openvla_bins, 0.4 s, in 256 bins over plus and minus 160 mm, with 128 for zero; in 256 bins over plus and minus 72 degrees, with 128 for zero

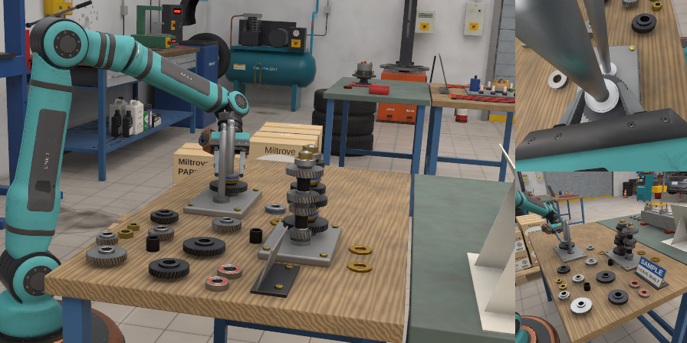R -79 1 1964, 0 85 -53, -100 -4 -5, 58. Base. Camera 536, 5 -97 -23

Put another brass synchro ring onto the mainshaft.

128 129 128 128 128 128 175 128 128 128
